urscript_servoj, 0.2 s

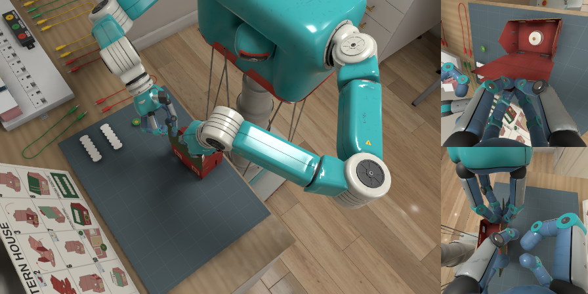R joints 67 22 -40 93 83 -76 116, 450 70 232, -2 71 -71, 72 -49 -50, 6, tips 0 0 123, 19 0 91, 0 19 91, -19 0 91. L joints 73 56 -56 111 101 -73 24, 427 112 209, 1 -47 -88, -72 61 -33, 4, tips 0 9 124, 9 0 124, 0 -8 124, -8 0 124. Torso joints 467. Base. Camera 707 453 1017, -35 -31 -88, -71 70 4
servoj([1.1762, 0.3824, -0.7041, 1.6220, 1.4504, -1.3244, 2.0209]) # right
rq_move(243) # right
set_thumb([0.000, 0.000, 0.123]) # right
set_index([0.019, 0.000, 0.091]) # right
set_middle([0.000, 0.019, 0.091]) # right
set_ring([-0.019, 0.000, 0.091]) # right
servoj([1.2806, 0.9837, -0.9837, 1.9320, 1.7661, -1.2779, 0.4227]) # left
rq_move(247) # left
set_thumb([0.000, 0.009, 0.124]) # left
set_index([0.009, 0.000, 0.124]) # left
set_middle([0.000, -0.008, 0.124]) # left
set_ring([-0.008, 0.000, 0.124]) # left
set_torso([0.467])
set_base([0.000, 0.000, 0.0000])

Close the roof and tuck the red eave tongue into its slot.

servoj([1.1760, 0.3823, -0.7039, 1.6222, 1.4497, -1.3228, 2.0211]) # right
rq_move(242) # right
rq_move(255) # left
set_thumb([0.000, -0.004, 0.115]) # left
set_index([-0.011, 0.000, 0.110]) # left
set_middle([0.000, 0.013, 0.109]) # left
set_ring([0.014, 0.000, 0.108]) # left
